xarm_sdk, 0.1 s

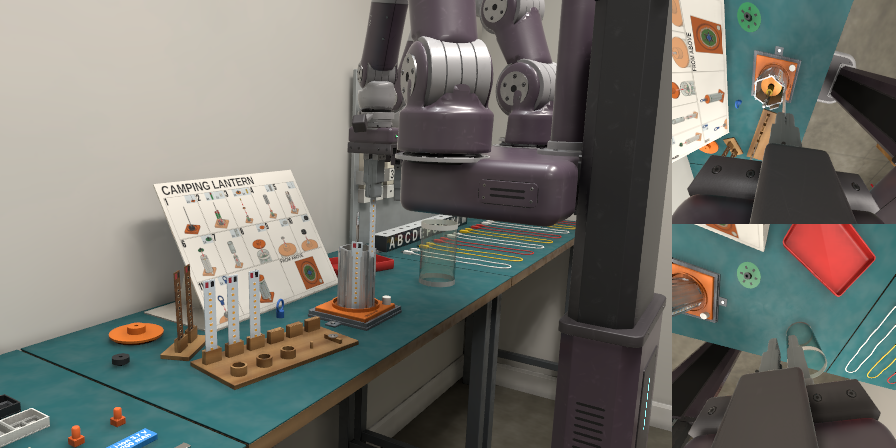R 389 -297 217, -1 1 -100, 50 -87 -1, 14. L 311 -46 257, 0 0 -100, -100 -2 0, 0. Base. Camera -304 978 407, 56 -81 -18, -82 -57 2
right.set_servo_cartesian([388.7, -297.1, 217.1, -179.3, 0.4, 29.7])
right.set_gripper_position(130)
left.set_servo_cartesian([311.1, -46.2, 257.1, -179.9, 0.1, -88.7])
left.set_gripper_position(4)
base.move(0.0, 0.0, 0.0)

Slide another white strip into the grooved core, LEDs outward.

right.set_servo_cartesian([388.9, -297.1, 217.1, -179.3, 0.4, 29.7])
left.set_servo_cartesian([311.3, -46.4, 253.3, -179.9, -0.1, -88.7])
base.move(-0.1, -0.2, 0.0)
